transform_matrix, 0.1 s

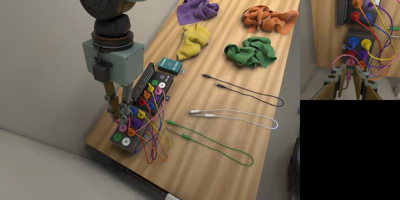R 1069 450 149, 1 40 -92, -100 0 -1, 20. Base. Camera 825 552 615, 34 -36 -87, -87 -47 -14
matrix: 0.008 -1.000 0.010 1.069 -0.918 -0.004 0.396 0.450 -0.396 -0.012 -0.918 0.149; gripper: 0.020
base: 0.000 0.000 0.000

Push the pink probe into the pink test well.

matrix: 0.008 -1.000 0.012 1.069 -0.918 -0.002 0.397 0.449 -0.397 -0.014 -0.918 0.151; gripper: 0.025
